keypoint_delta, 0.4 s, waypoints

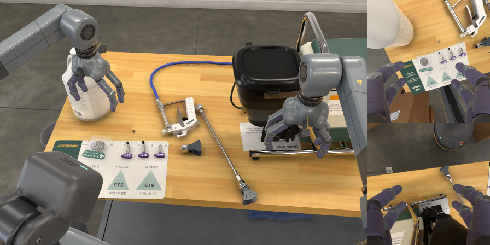R 291 839 680, -2 100 1, -98 -2 19, 118, tips 22 -71 176, 22 66 176, -22 66 176, -22 -66 176. L -297 855 898, 0 100 0, 92 0 -39, 118, tips 22 71 176, 22 -67 176, -22 -67 176, -22 67 176. Camera 1090, -2 74 67, 100 2 0

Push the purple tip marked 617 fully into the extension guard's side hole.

R522500465466503537517498469t500513500i500481500m500481500r500519500 L511514489477500514523500487t500488500i500517500m500517500r500482500
